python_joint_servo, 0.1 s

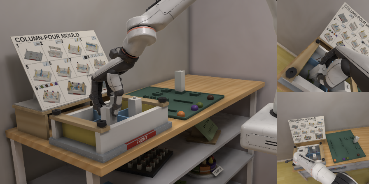R joints -39 18 109 -55 35 66, 580 336 124, -1 1 -100, 100 0 -1, 29, tips 22 41 176, 34 94 177, 9 88 177, -15 61 80, -31 59 73. Torso joints 572. Base. Camera -125 1073 426, 60 -77 -23, -79 -61 -4
arm.servo_j([-0.675, 0.317, 1.910, -0.962, 0.613, 1.152])
arm.gripper.move(0.029)
arm.move_thumb(0.022, 0.041, 0.176)
arm.move_index(0.034, 0.094, 0.177)
arm.move_middle(0.009, 0.088, 0.177)
arm.move_ring(-0.015, 0.061, 0.080)
arm.move_little(-0.031, 0.059, 0.073)
torso.move(0.572)
base.move(0.000, 0.000, 0.000)

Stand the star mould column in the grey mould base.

arm.servo_j([-0.675, 0.321, 1.912, -0.967, 0.608, 1.161])
arm.gripper.move(0.014)
arm.move_thumb(0.023, 0.061, 0.170)
arm.move_index(0.032, 0.085, 0.175)
arm.move_middle(0.009, 0.079, 0.174)
